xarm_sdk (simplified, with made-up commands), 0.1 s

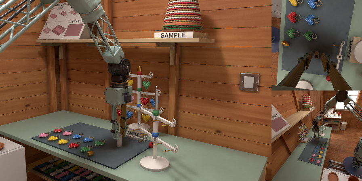R 855 28 77, 0 0 -100, 100 0 0, 44. Base. Camera -80 -737 510, 80 57 -17, 58 -81 1
arm.set_servo_cartesian([855.1, 28.3, 76.8, -179.8, 0.1, 90.3])
arm.set_gripper_position(212)
base.move(0.0, 0.0, 0.0)

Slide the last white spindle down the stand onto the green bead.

arm.set_servo_cartesian([855.1, 28.3, 71.8, -180.0, 0.1, 90.2])
